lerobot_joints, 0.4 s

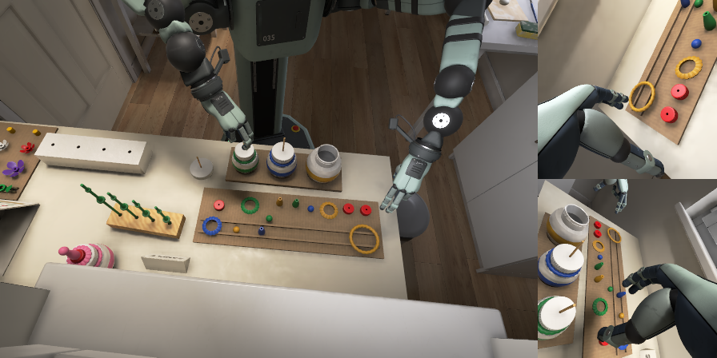R joints 170 43 19 133 26 -9 -43, 420 -192 954, 0 1 -100, 85 53 1, 61, tips 12 2 104, 20 76 105, 5 76 105, -8 34 55. L joints 114 35 56 84 34 -13 -73, 609 158 857, 1 0 -100, -76 65 -1, 81, tips 12 10 103, 20 -89 104, 5 -90 106, -8 -33 56. Torso joints 619. Base. Camera 817 -226 1478, -45 14 -88, 25 97 2
{"right_j1.pos": 170.1, "right_j2.pos": 43.3, "right_j3.pos": 19.3, "right_j4.pos": 133.4, "right_j5.pos": 26.4, "right_j6.pos": -9.5, "right_j7.pos": -43.4, "right_grip.pos": 76, "right_thumb_x.pos": 12.3, "right_thumb_y.pos": 2.3, "right_thumb_z.pos": 104.2, "right_index_x.pos": 20.2, "right_index_y.pos": 75.7, "right_index_z.pos": 105.2, "right_middle_x.pos": 4.9, "right_middle_y.pos": 76.2, "right_middle_z.pos": 105.0, "right_ring_x.pos": -8.0, "right_ring_y.pos": 33.7, "right_ring_z.pos": 55.3, "left_j1.pos": 113.9, "left_j2.pos": 35.2, "left_j3.pos": 55.5, "left_j4.pos": 83.7, "left_j5.pos": 33.7, "left_j6.pos": -13.3, "left_j7.pos": -73.1, "left_grip.pos": 100, "left_thumb_x.pos": 12.5, "left_thumb_y.pos": 10.2, "left_thumb_z.pos": 103.3, "left_index_x.pos": 19.9, "left_index_y.pos": -89.1, "left_index_z.pos": 104.3, "left_middle_x.pos": 4.8, "left_middle_y.pos": -89.8, "left_middle_z.pos": 105.5, "left_ring_x.pos": -8.3, "left_ring_y.pos": -33.3, "left_ring_z.pos": 55.8, "t1.pos": 619.1, "forward.pos": 0.0, "left.pos": 0.0, "turn_left.pos": 0.0}

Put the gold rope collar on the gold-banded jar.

{"right_j1.pos": 169.9, "right_j2.pos": 74.4, "right_j3.pos": 35.5, "right_j4.pos": 129.2, "right_j5.pos": 62.1, "right_j6.pos": -15.3, "right_j7.pos": -63.9, "right_grip.pos": 76, "right_thumb_x.pos": 12.2, "right_thumb_y.pos": 2.6, "right_thumb_z.pos": 104.3, "right_index_x.pos": 20.3, "right_index_y.pos": 76.2, "right_index_z.pos": 105.2, "right_middle_x.pos": 4.9, "right_middle_y.pos": 76.0, "right_middle_z.pos": 105.0, "right_ring_x.pos": -8.0, "right_ring_y.pos": 33.8, "right_ring_z.pos": 54.8, "left_j1.pos": 103.4, "left_j2.pos": 16.7, "left_j3.pos": 55.3, "left_j4.pos": 55.9, "left_j5.pos": 29.6, "left_j6.pos": -23.2, "left_j7.pos": -75.5, "left_grip.pos": 100, "left_thumb_x.pos": 12.5, "left_thumb_y.pos": 10.5, "left_thumb_z.pos": 103.8, "left_index_x.pos": 19.4, "left_index_y.pos": -89.5, "left_index_z.pos": 104.4, "left_middle_x.pos": 4.7, "left_middle_y.pos": -90.5, "left_middle_z.pos": 104.9, "left_ring_x.pos": -8.5, "left_ring_y.pos": -33.6, "left_ring_z.pos": 56.2, "t1.pos": 619.0, "forward.pos": 0.0, "left.pos": 0.0, "turn_left.pos": 0.0}
